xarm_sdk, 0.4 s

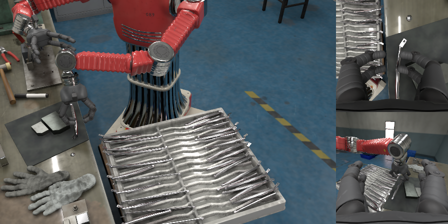R 560 -127 946, 36 93 -7, 93 -35 9, 126, tips 18 -74 147, 18 74 147, -18 74 147, -18 -74 147. L 696 37 760, 28 25 -93, 66 -75 0, 26, tips 18 21 131, 18 -20 131, -18 -20 131, -18 20 131. Camera 1430 714 1663, -68 -30 -67, -40 91 0
right.set_servo_cartesian([559.8, -127.5, 946.0, 127.2, -83.3, 121.9])
right.set_gripper_position(850)
right.move_thumb(18.4, -73.8, 146.7)
right.move_index(18.4, 73.6, 146.7)
right.move_middle(-18.4, 73.6, 146.7)
right.move_ring(-18.4, -73.6, 146.7)
left.set_servo_cartesian([695.7, 37.0, 759.6, 180.0, -21.9, 41.2])
left.set_gripper_position(173)
left.move_thumb(18.4, 21.3, 130.9)
left.move_index(18.4, -20.3, 130.6)
left.move_middle(-18.4, -20.3, 130.6)
left.move_ring(-18.4, 20.3, 130.6)

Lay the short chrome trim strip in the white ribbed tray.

right.set_servo_cartesian([559.7, -127.6, 946.0, 127.2, -83.3, 121.9])
left.set_servo_cartesian([650.3, -18.8, 761.9, 179.6, -9.3, 42.1])
left.set_gripper_position(121)
left.move_thumb(18.4, 18.4, 128.9)
left.move_index(18.4, -13.1, 128.5)
left.move_middle(-18.4, -13.1, 128.5)
left.move_ring(-18.4, 13.1, 128.5)
